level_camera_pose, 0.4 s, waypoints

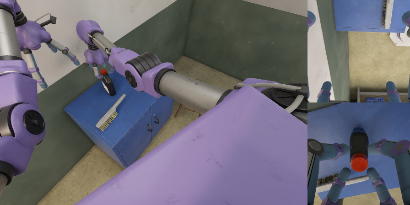R -308 643 680, -6 99 10, 99 7 -9, 57, tips 0 -38 179, 38 0 179, 0 38 179, -38 0 179. L -441 435 494, 0 100 0, 98 0 18, 195, tips 0 110 179, 110 0 179, 0 -110 179, -110 0 179. Camera 839, 0 82 57, 100 0 0
R423661420494599510599507491057t500500500i500500500m500500500r500500500 L390609373500600500598500518195t500500500i500500500m500500500r500500500

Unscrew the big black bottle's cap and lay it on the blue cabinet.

R424661419493599510599508493055t500502500i497500500m500497500r502500500
